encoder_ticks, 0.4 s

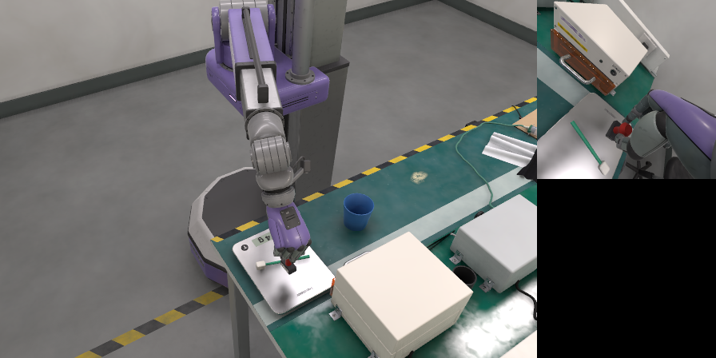R joints -66 91 149 9 -64 -28, 303 655 113, 7 -16 -99, 0 99 -16, 1, tips 15 32 122, 16 64 122, 7 32 70, -8 29 64, -17 31 56. Torso joints 580. Camera 655 1140 894, -38 -62 -69, -86 52 1
1296,3083,149,2152,1319,1735,1,15,32,122,16,64,122,7,32,70,-8,29,64,-17,31,56,580

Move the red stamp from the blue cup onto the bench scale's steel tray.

1310,3044,162,2160,1358,1712,0,17,47,116,17,51,120,7,32,71,-8,29,64,-16,31,57,580
